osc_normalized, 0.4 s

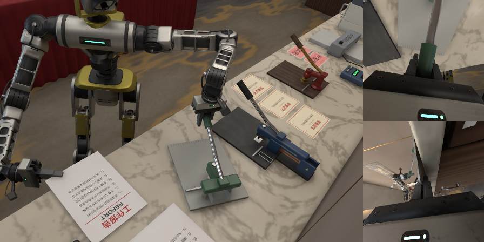R 526 -69 868, 2 100 -1, -1 -1 -100, 2. L 366 434 1026, -3 -1 -100, 27 -96 0, 28. Camera 1113 238 1742, -72 11 -69, 3 99 13

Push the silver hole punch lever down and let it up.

[-0.005, 0.000, 0.117, 0.007, -0.008, 0.000, 1.00, -0.052, -0.147, 0.002, -0.003, -0.004, 0.098, 0.99]
